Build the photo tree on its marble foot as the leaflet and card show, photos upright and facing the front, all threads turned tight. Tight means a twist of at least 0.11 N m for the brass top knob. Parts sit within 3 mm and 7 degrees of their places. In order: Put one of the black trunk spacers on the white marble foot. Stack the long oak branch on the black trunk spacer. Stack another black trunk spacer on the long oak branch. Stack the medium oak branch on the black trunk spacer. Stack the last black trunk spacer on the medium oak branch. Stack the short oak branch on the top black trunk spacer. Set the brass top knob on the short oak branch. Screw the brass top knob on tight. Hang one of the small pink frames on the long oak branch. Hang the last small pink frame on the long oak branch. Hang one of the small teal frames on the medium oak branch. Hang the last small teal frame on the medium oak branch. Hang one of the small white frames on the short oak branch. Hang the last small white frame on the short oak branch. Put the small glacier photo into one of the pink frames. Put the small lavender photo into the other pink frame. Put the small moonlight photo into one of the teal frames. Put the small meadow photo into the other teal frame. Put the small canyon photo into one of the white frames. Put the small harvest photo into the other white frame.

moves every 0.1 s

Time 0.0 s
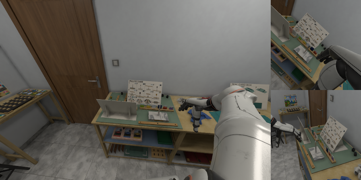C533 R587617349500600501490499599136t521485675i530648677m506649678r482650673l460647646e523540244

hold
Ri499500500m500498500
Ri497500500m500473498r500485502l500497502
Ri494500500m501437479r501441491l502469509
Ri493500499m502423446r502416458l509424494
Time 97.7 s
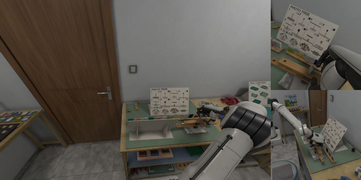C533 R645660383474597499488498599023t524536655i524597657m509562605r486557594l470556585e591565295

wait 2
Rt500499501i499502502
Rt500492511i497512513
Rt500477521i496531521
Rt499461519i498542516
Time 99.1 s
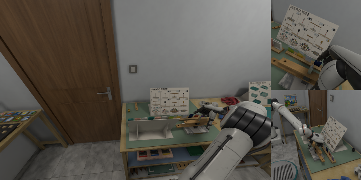C533 R645659383474597499488498599096t521486676i521644678m509562605r486557594l470556585e591564295

R499481499t500513501i500488500
R500483499i500488500
R500489499i500487500
R499495500t500502498i500488500
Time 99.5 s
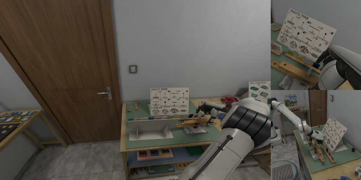C533 R645652383474597499488498599072t521501678i522627678m509562605r486557594l470556585e590563294

Rt500508499i500488500
Rt500510500i500488500
Rt500511500i500488500
Rt500511500i500488500 B500499500
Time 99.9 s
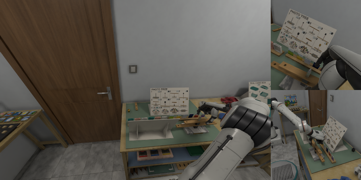C533 R645652383474597499488498599054t521511677i522609678m509562605r486557594l470556585e590563294

Rt500510500i500488500 B500490500
Rt500511500i500495500 B500476500
Rt500511500i500496500 B500462499
Rt500511500 B500456499
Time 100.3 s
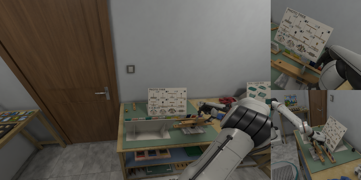C533 R646652383474597499488498599037t521522677i522600678m509562605r486557594l470556585e593563294

Rt500511500 B500459500
Rt500505499i500492499m500500499r500501499l500500499 B499471500
Rt500501500i500499500m500500501r500501500l501500500 B499487499
Rt500502500i500498500m500500501
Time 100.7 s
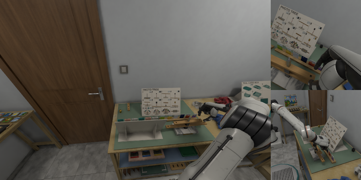C533 R644652383473596499488498599024t521533676i522595678m509562605r486557593l470556584e588563294

R497498499t500510498i500493498m500500498r500500498l500500498
Rt500502500i499502500m499500500r500499500l500499500
Rm500500501l500500501
Rt500496501r500500501l500500501
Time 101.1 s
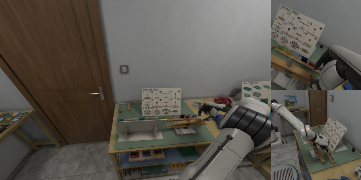C533 R645652383474597499488498599021t521537676i522596678m509562605r486556593l470555584e590563294

hold
hold
R499499510500503501500
R499499522500506503500
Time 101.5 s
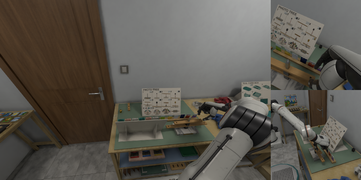C533 R645652386472596500491498600023t521535676i521597678m509562606r486557594l470555585e590563295

R499500532500509504500
R500500537500512506500
R499500544500516507500
R500500548501520508500
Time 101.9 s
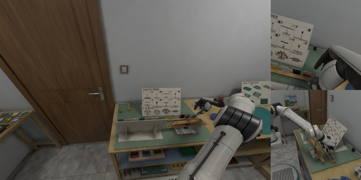C533 R644652404463593505511499599023t521535676i521598678m509562606r486557594l470555585e592570302

R499500550503522509500
R500501549504523510500
R500505546505523509500
R499511545506524509500
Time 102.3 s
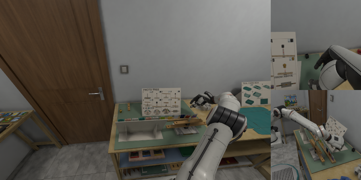C533 R644654426453585522543500590023t521535676i521598678m509562606r486557594l470555585e592576309

R498518542507524508500
R497525542507524508500
R497528541508524507500
R498529540508523506500
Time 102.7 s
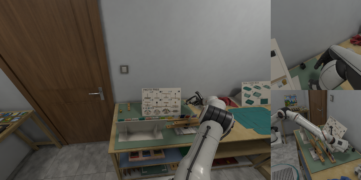C533 R643664446453575546571501571023t521535676i521598678m509562606r486557594l470555585e590581316

R498527538508520505500
R497525534507517503500
R496523529505514502500
R495520524504511501500
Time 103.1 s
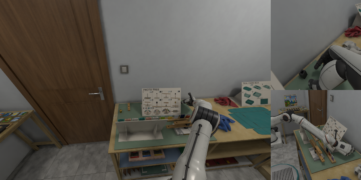C533 R642675461460568561584501554023t521535676i521598678m509562606r486557594l470555585e587590324

R495516518503507500500
R495513513
R498506506
R499501501
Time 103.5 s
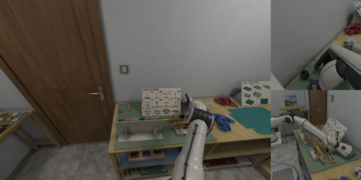C533 R641680466463567564587500550023t521535676i521598678m509562606r486557594l470555585e586596328

hold
hold
R495502509
R490506518
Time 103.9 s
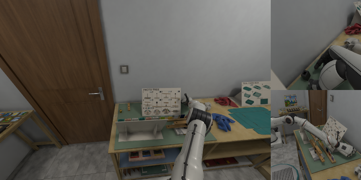C533 R640681469463567564587500550023t521535676i521598678m509562606r486557594l470555585e586597329

R488507520500499500500
R490504518t500504500i500497500
R491502514t500506500i500495500
R493501510501501500500i500495500
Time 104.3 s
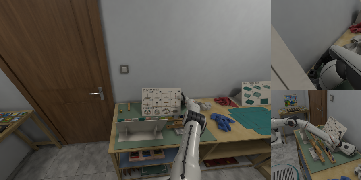C533 R635684476462567564586500551017t522539677i522594678m509562606r486557594l470555585e584605333

R497500505t500504500i500495500
Rt500504500i500495500
Ri500495500
Rt499504500i500494500
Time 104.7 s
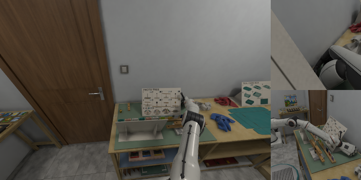C533 R635684477463567564586500550011t522543677i522589678m509562606r486557594l470555585e584607333

Rt499500500i500497500
Rt501507498i501492498m500500498r500500499l501500499
Rt502516495i503485494m500499495r500500496l501500496
Rt503523493i504479492
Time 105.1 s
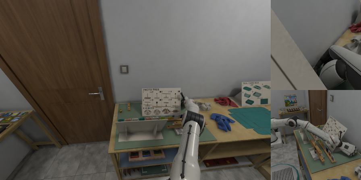C533 R635684477463567564587500550008t521545676i522587678m509562602r486557591l470556582e584607333

Rm500500495r500500496l501501496
R499498499m500500495r500500496l501501496
Rr500500496
R499497498i502479493m500500496r499501496l500501497
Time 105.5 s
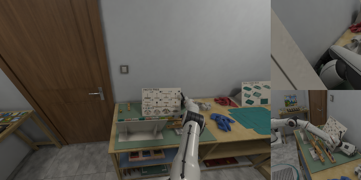C533 R635684477463567564586500550007t521545676i523587678m509561597r487557586l470557578e583607333

R500488494500499500500m500500496r499501496l500501497
R502478487500497500500
R505473473500493500500m500500496r500501496l500501497
R507475460500489500500
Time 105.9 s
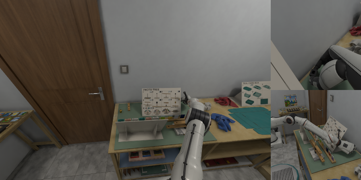C533 R637675469459567562583499556008t521545676i522586678m509562592r486558582l469558574e585598329

R509475454500486500500m500501497r500502498l500501498
R510475451500483501500
R510476451500481501500m500502498r499502499l500501499
R509477452499480501500
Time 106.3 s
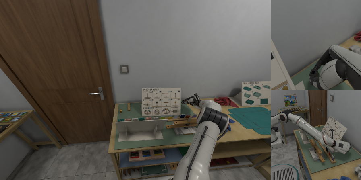C533 R640666451448567553570498571008t521545676i522586678m510563590r486559580l469559573e591587319

R508477452499480501500r499502499
R508476450500479501500
R503476452500478501500
R497476453499478501500
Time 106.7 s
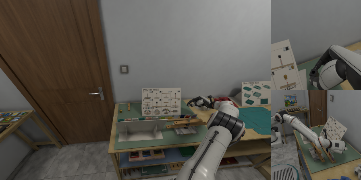C533 R642655427434568533543498590009t521545676i522586678m510564589r485561580l469560572e598586311

R490476453499478502500
R485476454499478502500
R482476455499479502500
R480475456499480501500
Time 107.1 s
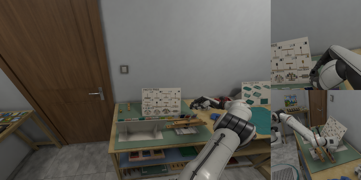C533 R636646407427568513516498599009t521545676i522586678m510564589r485561580l469560572e601583306

R479476455499480501500
R479476456499481502500
R481479459499484502500
R482483461499487502500
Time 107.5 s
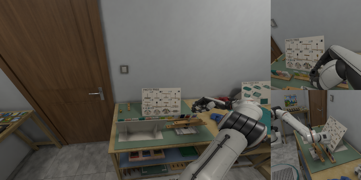C533 R628636388427568496493498600009t521545676i522586678m510564589r485561580l469560572e599576300

R486494470499491502500
R490504480
R495506490498497501500
R498502496
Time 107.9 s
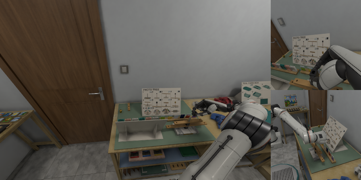C533 R625637380427567491487499599009t521545676i522586678m510564589r485561580l469560572e597571298

hold
R498500499500499501500
hold
R499499499
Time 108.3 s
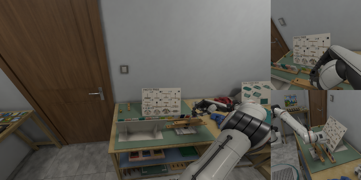C533 R624637380426567490486499599009t521545676i522586678m510564589r485561580l469560572e597572298

R498499499
R492502498499499499500
R486504498499498499500
R485504499
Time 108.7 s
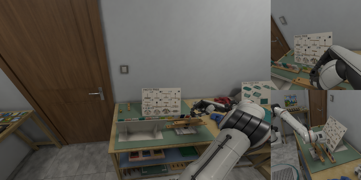C533 R621639380427567489484500599009t521545676i522586678m510564589r485561580l469560572e596571298

R489504499
R494507498
R498509499
R499508499
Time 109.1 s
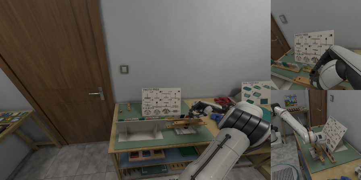C533 R619642380427567488484500599009t521545676i522586678m510564589r485561580l469560572e595570298

R499506499
R499505499
R499504499
R499503499
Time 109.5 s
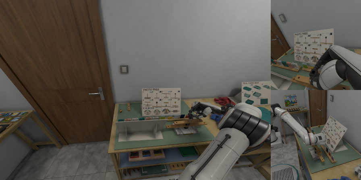C533 R619645380427567488484500599009t521545676i522586678m510564589r485561580l469560572e595571299

R499502499
hold
hold
hold
R499507499
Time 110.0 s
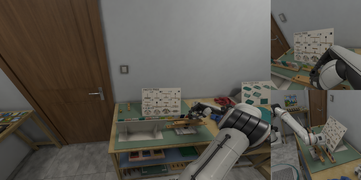C533 R619645380427567488484500599009t521545676i522586678m510564589r485561580l469560572e596571299

R499515499
R499518500
R499518499
R499515499
